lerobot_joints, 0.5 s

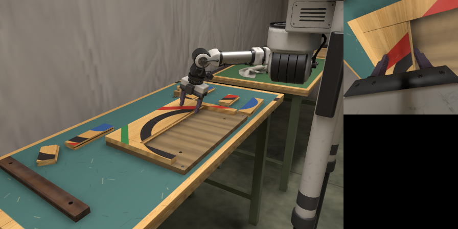R joints 84 83 -94 125 -108 80 -47, 662 -136 46, 25 0 -97, -97 0 -25, 68. Torso joints 686. Base. Camera 46 816 488, 55 -74 -39, -81 -59 -3
{"j1.pos": 83.5, "j2.pos": 82.9, "j3.pos": -93.7, "j4.pos": 125.4, "j5.pos": -107.8, "j6.pos": 80.3, "j7.pos": -47.5, "grip.pos": 62, "t1.pos": 685.7, "forward.pos": 0.0, "left.pos": 0.0, "turn_left.pos": 0.0}

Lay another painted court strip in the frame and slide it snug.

{"j1.pos": 83.9, "j2.pos": 86.1, "j3.pos": -89.7, "j4.pos": 119.8, "j5.pos": -95.6, "j6.pos": 88.6, "j7.pos": -54.7, "grip.pos": 65, "t1.pos": 689.6, "forward.pos": 0.1, "left.pos": 0.0, "turn_left.pos": 0.0}
